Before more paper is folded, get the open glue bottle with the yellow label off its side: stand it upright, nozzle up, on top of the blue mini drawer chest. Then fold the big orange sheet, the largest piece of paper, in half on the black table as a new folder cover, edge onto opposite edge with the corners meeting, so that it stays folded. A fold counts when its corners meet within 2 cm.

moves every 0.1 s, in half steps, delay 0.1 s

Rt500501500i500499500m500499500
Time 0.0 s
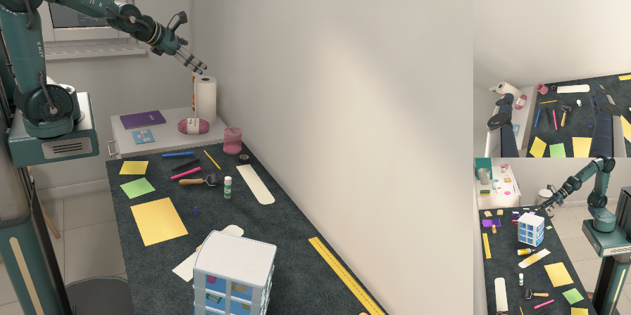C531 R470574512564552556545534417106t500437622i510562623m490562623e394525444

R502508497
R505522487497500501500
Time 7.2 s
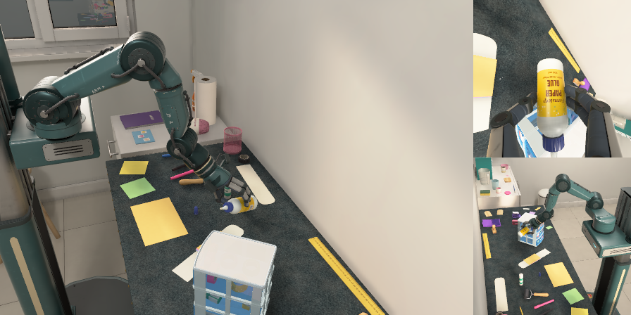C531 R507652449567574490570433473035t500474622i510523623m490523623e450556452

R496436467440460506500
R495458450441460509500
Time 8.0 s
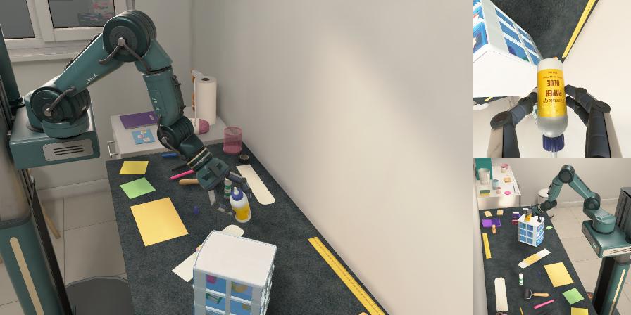C531 R506638424568566469565464566035t500474622i510523623m490523623e446547444

R489506424453474516500
R493504442467482513500
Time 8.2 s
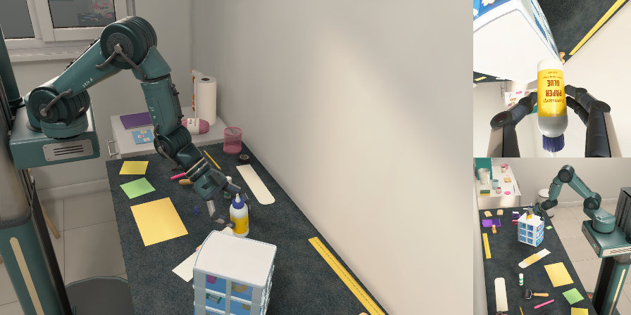C531 R505640414568564465558482579035t500474622i510523623m490523623e447549439

R495504465480490507500
R498500485491494504500
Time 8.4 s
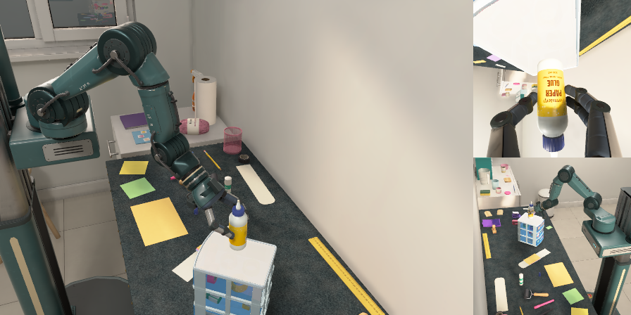C531 R504640407568563461553496585035t500474622i510523623m490523623e447551435

hold
hold
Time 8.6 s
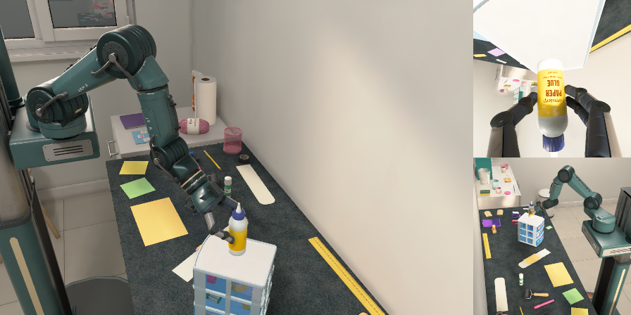C531 R504641405568562460551500586035t500474622i510523623m490523623e447551434

hold
hold
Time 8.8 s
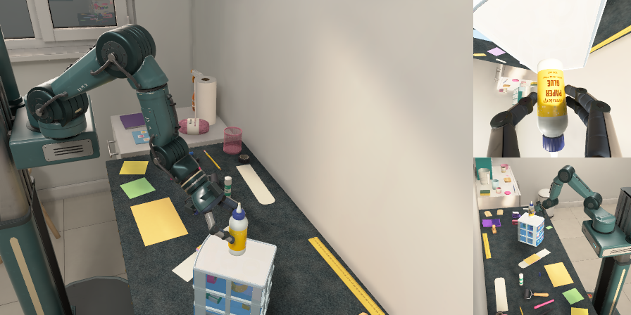C531 R504641405567562460550500586035t500474622i510523623m490523623e446551434

R498502503
R498506503
R499514502
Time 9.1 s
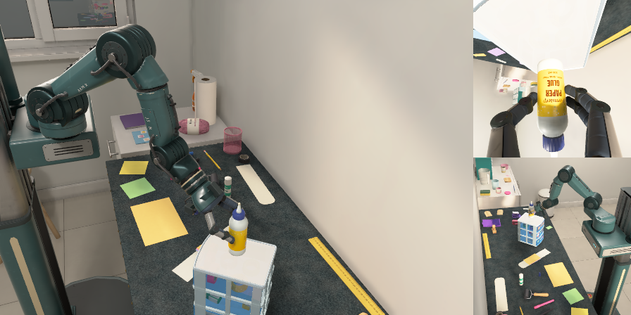C531 R504641405567562460550500586035t500474622i510523623m490523623e447551434

R497518501499500497500
R497518501
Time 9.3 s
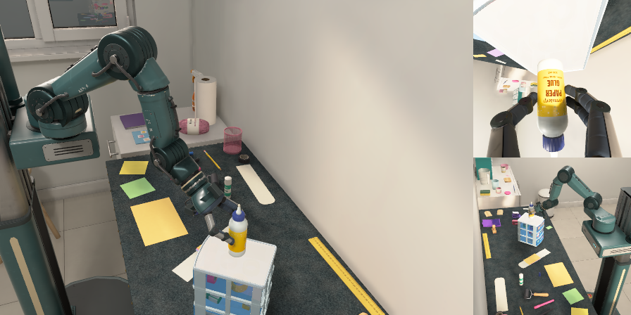C531 R504642405567562460550500586035t500474622i510523623m490523623e448553434

R497514501e502514497
R497508501e499510497
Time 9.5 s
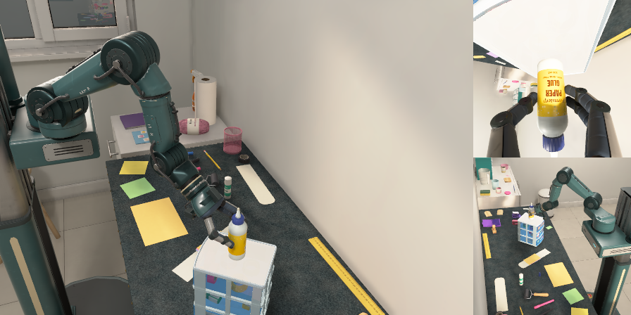C531 R504645405568561460551500586035t500474622i510523623m490523623e449555433

R497504501e497506498
hold
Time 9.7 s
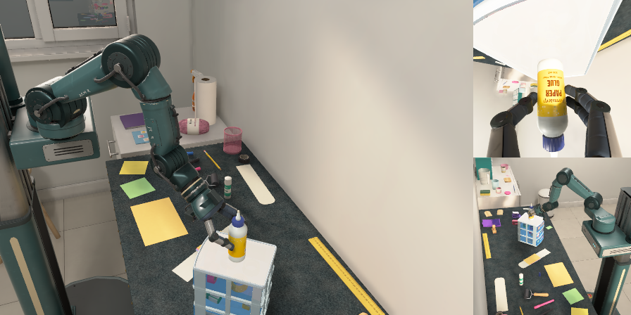C531 R504646405568561460551500586035t500474622i510523623m490523623e449556433

hold
hold
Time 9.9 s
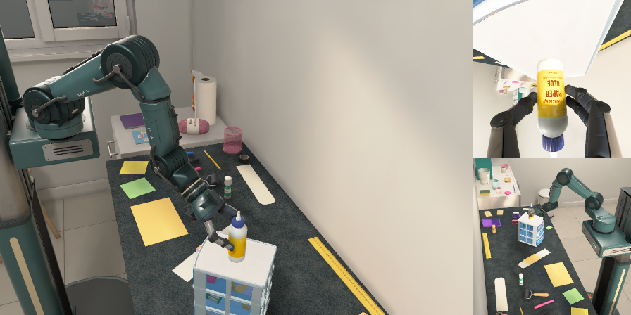C531 R504646405568561460551500586035t500474622i510523623m490523623e448556433

Rt500509498i500493498m500493498
Rt500503500i500498500m500497500
Rt500499500i500501500m500501500
Rt500498500i500502500m500502500
Rt500497500i500503500m500503500
Rt500496500i500504500m500504500
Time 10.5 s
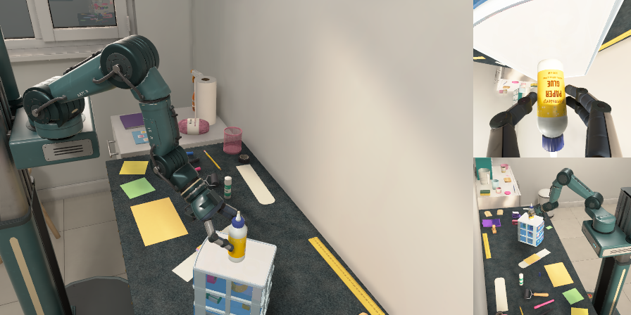C531 R504646405568561460551500586039t500472622i510525623m490525623e448556433

Rt500492500i500510500m500509500
Rt500494500
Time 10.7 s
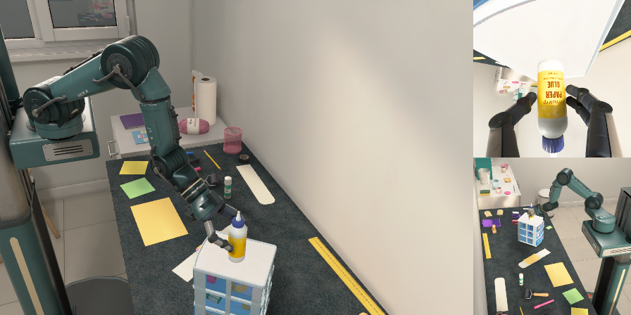C531 R504646405568562460550500586042t500470622i510526623m490526623e448556433

Ri500506500
hold
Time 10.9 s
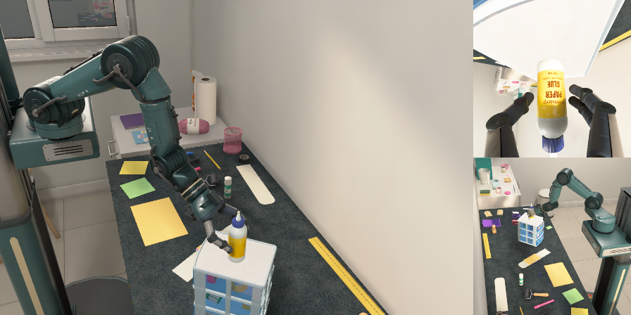C531 R504646405568562460550500586052t500465622i510532623m490532624e448556433

R496498502t500497500i500504500m500504500
R489496507t500497500
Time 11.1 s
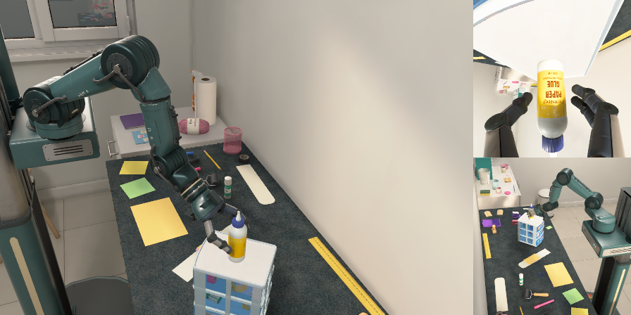C531 R504646405568561460550500586056t500464622i510534623m490534623e448556433

R477492514t500496500i500504500m500504500
R461484526t500490500i500510500m500510500
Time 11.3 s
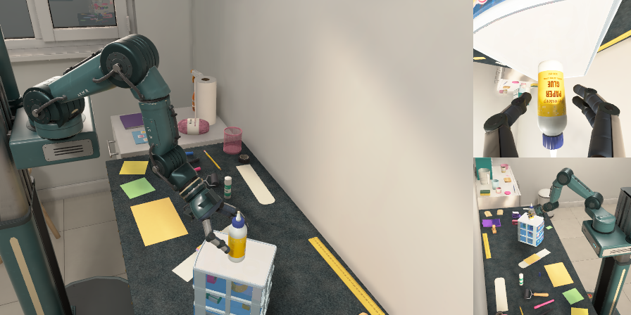C531 R503646406568561460550500586060t500462622i510537623m490536624e448556433

R447482538t500496500i500504500m500504500
R444496560500498504500t500490500i500510500m500511500
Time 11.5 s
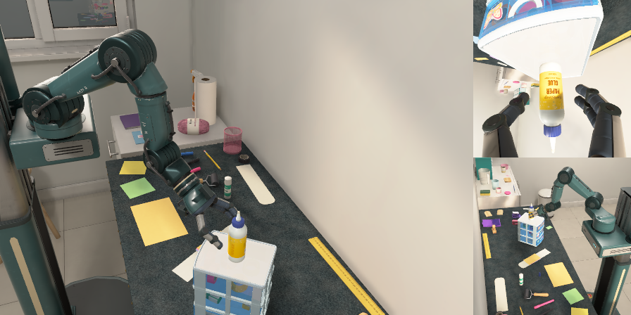C531 R498644409568561460550500586070t500457623i510542624m490541624e447554434

R447516580498496511500t500497500i500503500m500504500
R455534599496492519500t500489500i500511500m500511500e527510576
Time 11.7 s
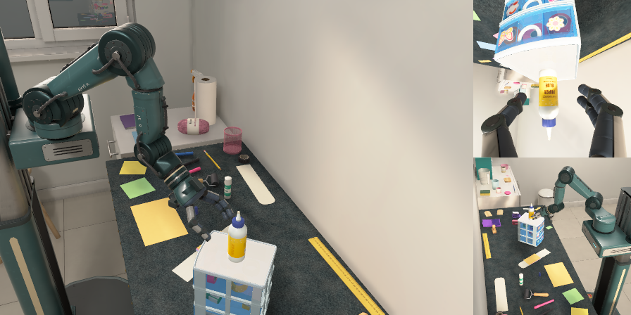C531 R492644416567563461549501587077t500454623i510545624m490545624e446551438

R462546608496486526500t500497499i500503499m500502499
R461552609497480533500t500490499i500510499m500509499
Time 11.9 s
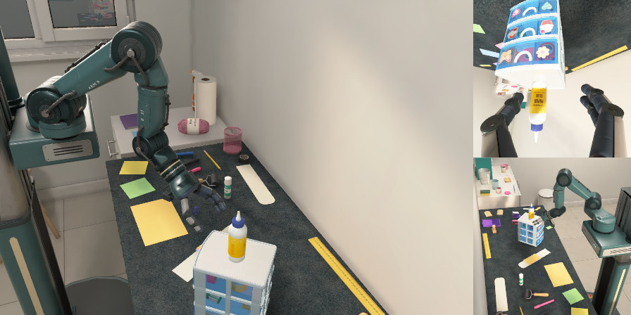C531 R487648427564567462546506589086t500449623i510550624m490550624e449552446

R457552607497478536500t500496500i500503499m500503499
R454554601496474537500t500490500i500510500m500511500
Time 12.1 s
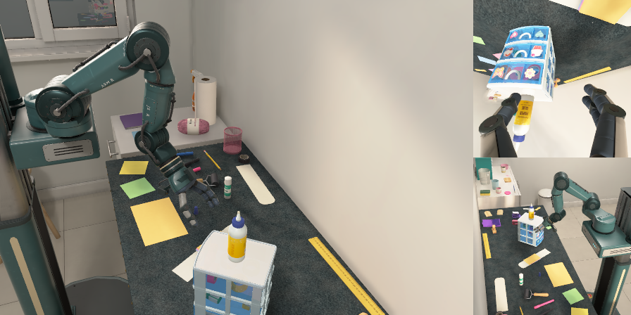C531 R483654438558574466538513592093t500446622i510553623m490553623e453554456

R452556592499472537500t500495501i500509500m500509500e482520573
R448558583502472536500t500494500i500507500e471524557
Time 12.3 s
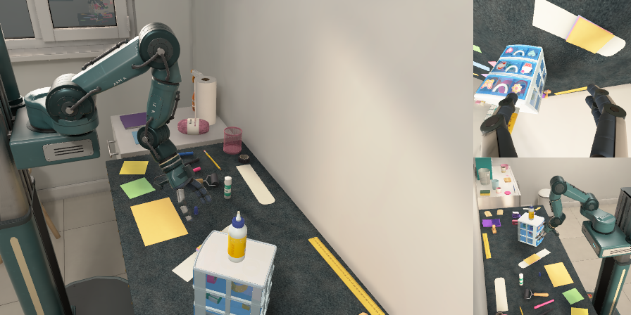C531 R478661449550581470526519595103t500441622i510558623m490558623e456557466

R442558575503472534500
R440560569503470534500
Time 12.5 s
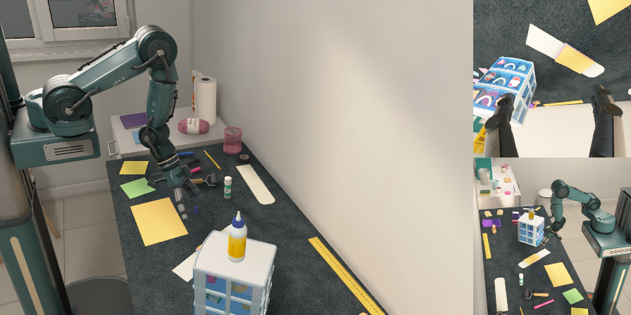C531 R472667458542587475514521597106t500438623i510563623m490562623e452559472

R441564567505470535500
R442564566506470534500
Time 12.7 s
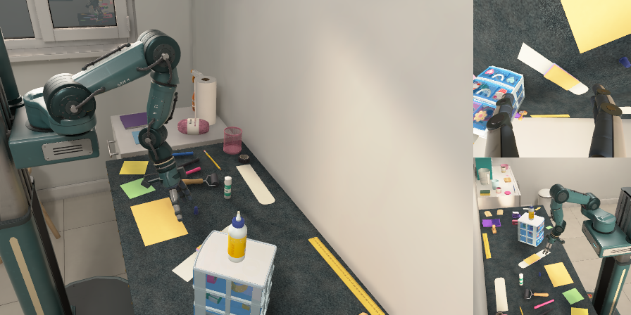C531 R465674465534592480501521598106t500437622i510563623m490563623e453563479

R439564564509468531500
R437562563512468530500
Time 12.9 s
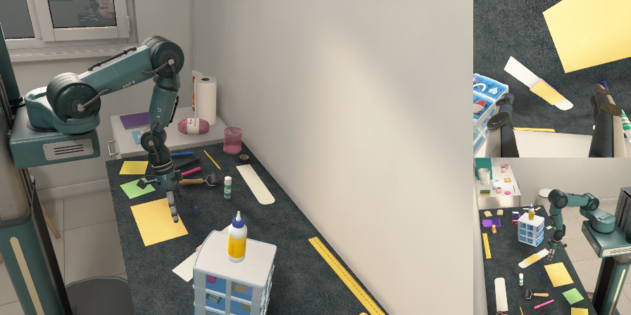C531 R459681472524596485487518597106t500436622i510563623m490563623e454568485

R440562562512468530500
R443560561510470527500
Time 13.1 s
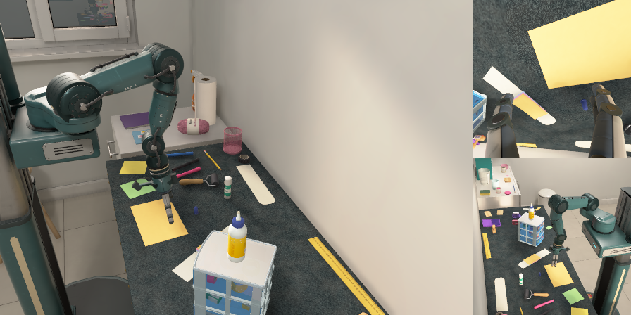C531 R452688479515599491474512596106t500436622i510563623m490563623e452574490

R446556556510474522500
R459542541510482515500
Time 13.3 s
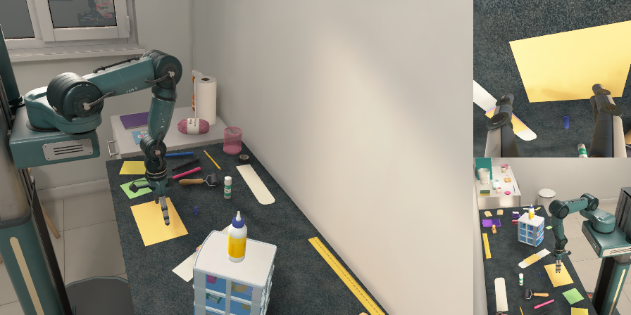C531 R446694486506600495463507593106t500436622i510563623m490563623e451580495

R473528526507490509500
R486512512504496505500e486510496
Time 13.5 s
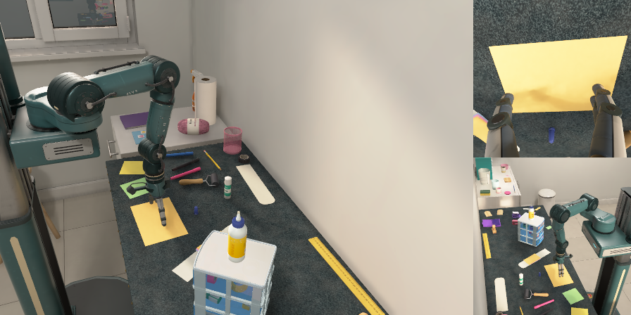C531 R442698490502600498457502590106t500436622i510563623m490563623e448585498

Re491500488
hold
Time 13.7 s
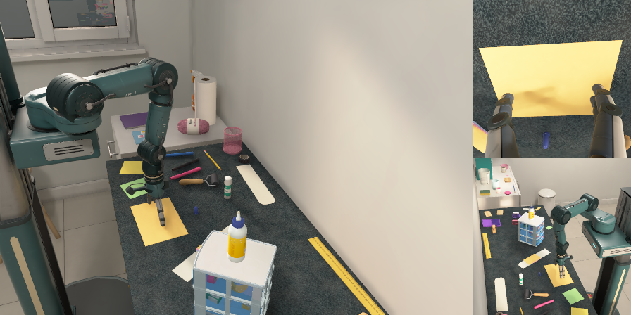C531 R441700491500600499456501590106t500436622i510563623m490563623e447586498

hold
hold
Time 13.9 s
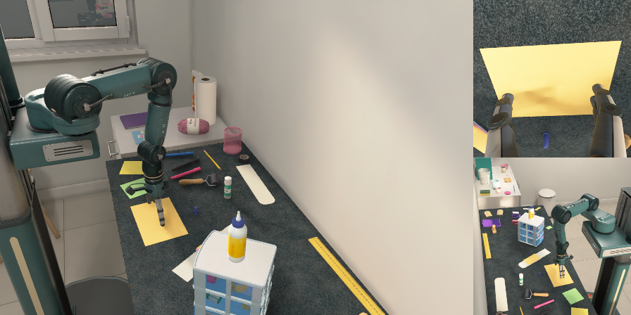C531 R441699491500600500456500590106t500436622i510563623m490563623e446586497

R500500500
R501502498
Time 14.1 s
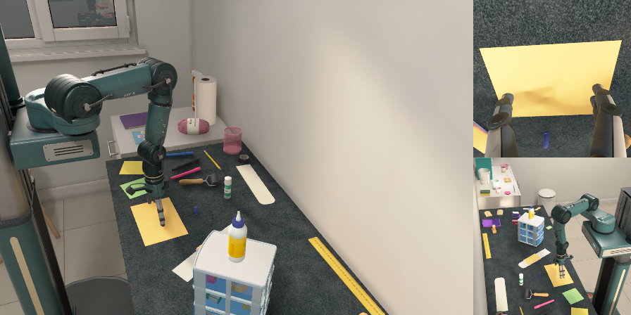C531 R441699491500600500456500590106t500436622i510563623m490563623e447586497

R501502498
hold
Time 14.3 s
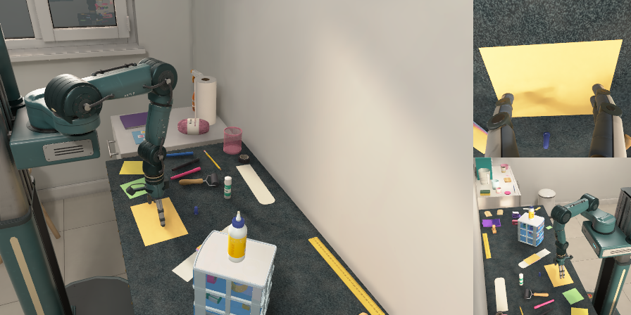C531 R441700491500600500456500590106t500436622i510563623m490563623e447586497

hold
R498508499
R499516497
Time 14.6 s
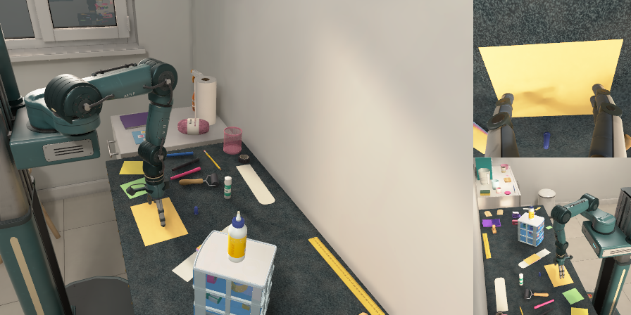C531 R441700491500600500456500590106t500436622i510563623m490563623e447586497

R499524497
R499528497
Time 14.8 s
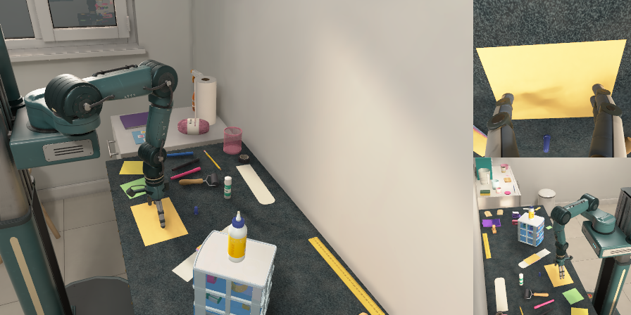C531 R441702490500600500456500590106t500436622i510563623m490563623e447588497

R498520499
R500510500
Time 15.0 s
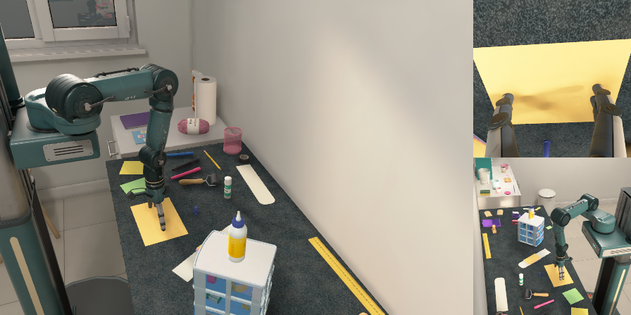C531 R441705490500600500456500590106t500436622i510563623m490563623e447591497

hold
Rt500508500i500491500m500492500
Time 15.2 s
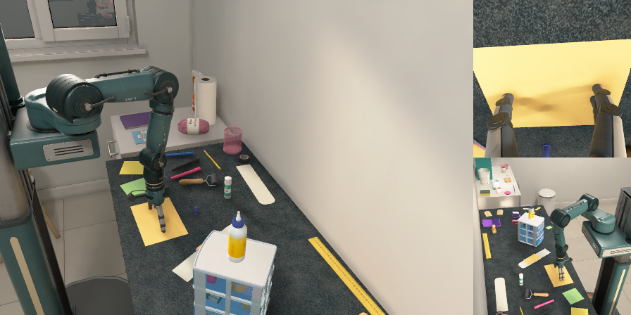C531 R441706490500600500456500590106t500436622i510563623m490563623e447592497

Rt500512500i500488500m500488500
Rt500512500i500488500m500487500
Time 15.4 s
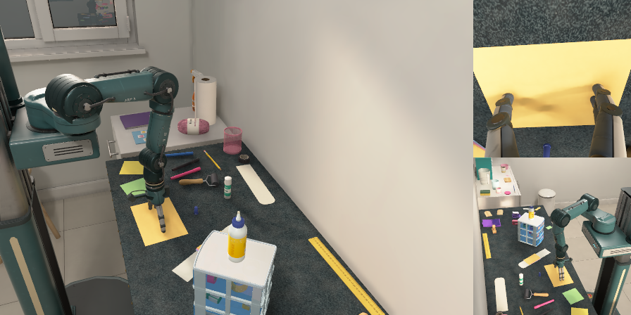C531 R441706490500600500456500590106t500437622i510562623m490562623e448592497

R498502499t500511500i500487500m500487500
Rt500510501i500486501m500486501
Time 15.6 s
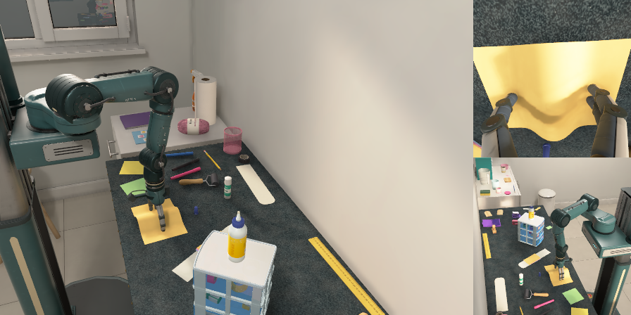C531 R441706490500600500456500590097t500444622i510555623m490555623e448592497

Rt500509501i500486501m500486501
Rt500508501i500486501m500486501
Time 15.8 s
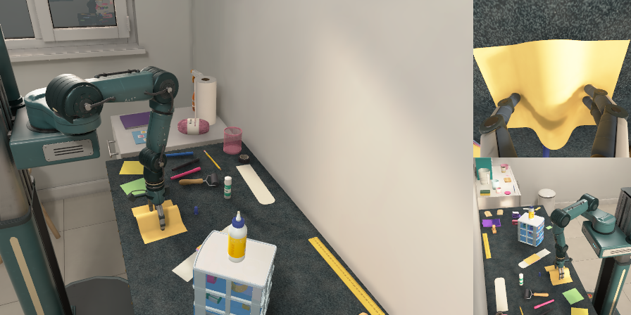C531 R441706490500600500456500590088t500448622i510550622m490550622e447592497

Rt500508500i500487500m500488500
Rt500508500i500494500m500494500
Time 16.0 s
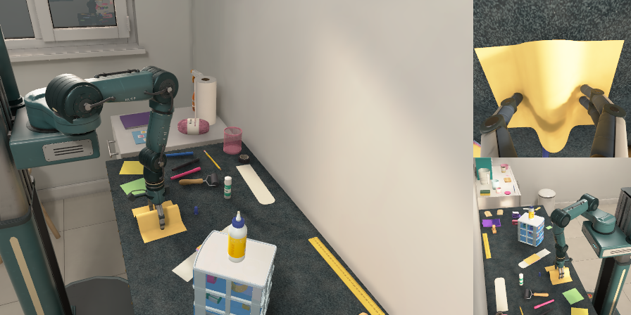C531 R441705491500600500456500590080t500451622i510545623m490545623e447592497

Rt500509500i500494500m500494500
Rt500509500i500494501m500494501
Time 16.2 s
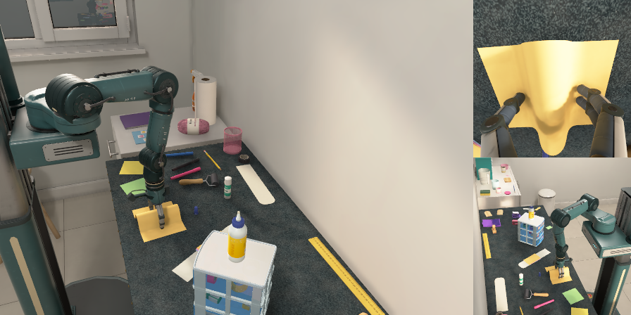C531 R441705491500600500456500590072t500454622i510541623m490541623e447592497

Rt500508500
Rt500502500
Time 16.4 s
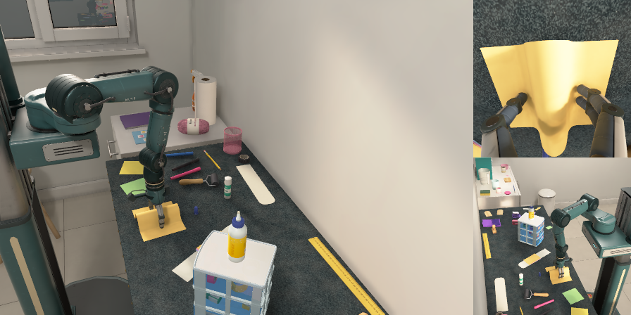C531 R441705491500600500456500590068t500458622i510541623m490541623e447592497

Rt500501500
Rt500501500i500495500m500495500
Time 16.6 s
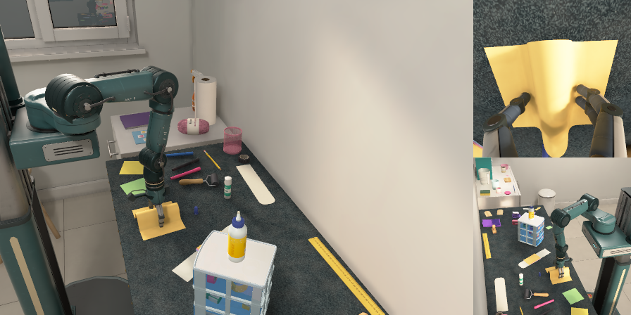C531 R441705491500600501456499590065t500461622i510540623m490540623e447592497

Rt500502500
Rt500503500i500499500m500499500
Rt500501500i500497500m500497500
Rt500507500i500493500m500493500
Rt500513499i500487500m500487500
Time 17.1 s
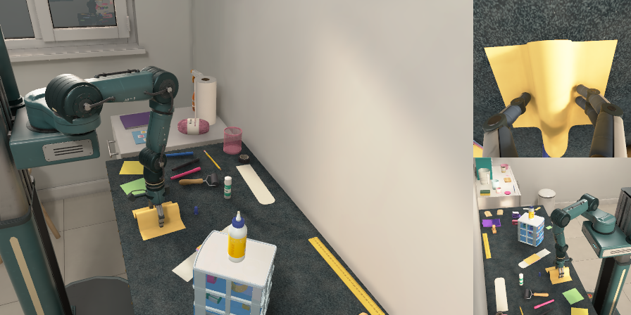C531 R441705491500600500456500590064t500462622i510540623m490540623e448592497

Rt500514498i500486499m500486499
Rt500514498i500486499m500486499
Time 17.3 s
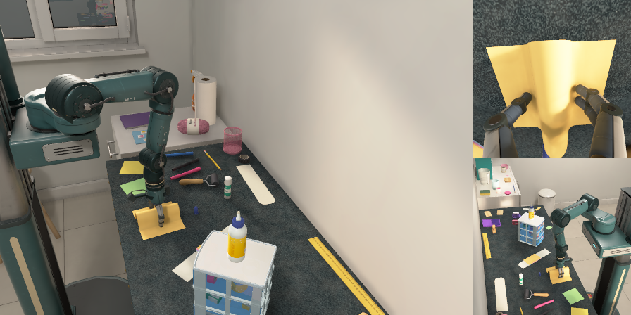C531 R441705490500600500456500590058t500466622i510537623m490538623e447592497

Rt500507499i500489499m500488499
Ri500492500
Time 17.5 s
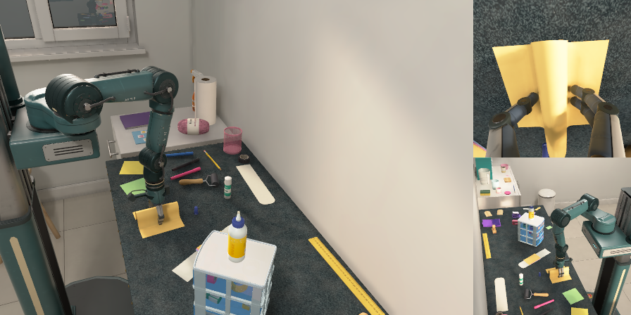C531 R441705491500600500456500590041t500475621i510531622m490531622e447592497

Rm500494500
Rt500499501m500496501
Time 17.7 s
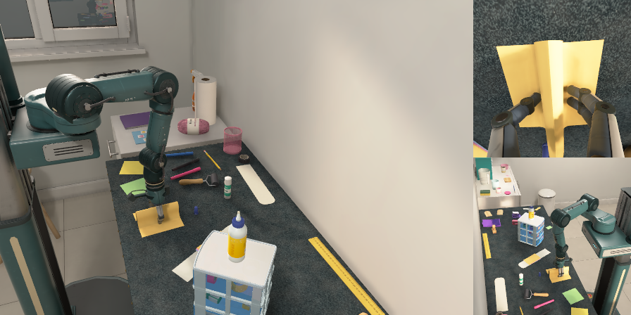C531 R441706491500600500456500590034t500478620i510527622m490527622e447592497

Rt500500501i500496501m500496501
R499500497t500502500i500494500m500494500
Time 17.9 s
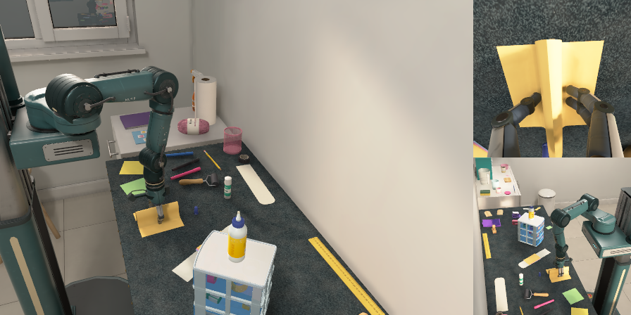C531 R441705491500600500456500590034t500478621i510526622m490526622e447592497

R500498496t500504500
R499494497t500504499i500494499m500494499
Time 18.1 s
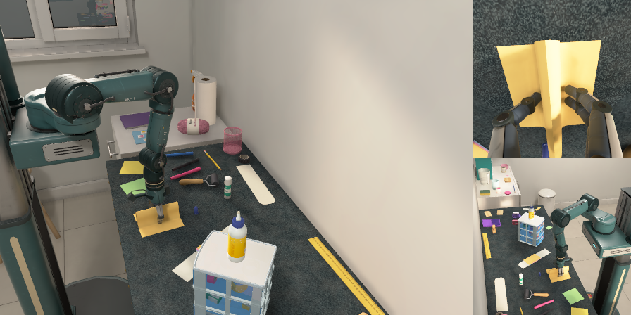C531 R441705490500600500456500590030t500479621i510523623m490523623e447592497

R498488499t500504499i500495499m500495499
R498484499t500504500i500496500m500496500
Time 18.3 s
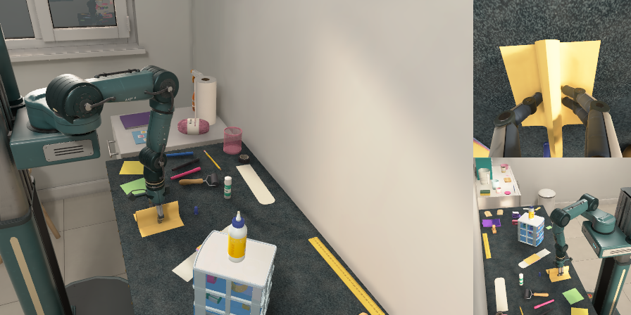C531 R441705490500600500456500590024t500481621i510520622m490520622e447591497

R498482499t500503500i500497500m500497500
R498482499t500503500i500497500m500497500
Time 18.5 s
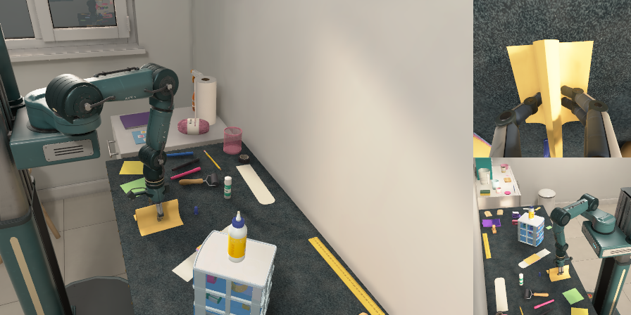C531 R441703490500600500456500590020t500483621i510517622m490518622e447590497

R498480499t500503500i500497500m500496500
R498478499t500503500i500497500
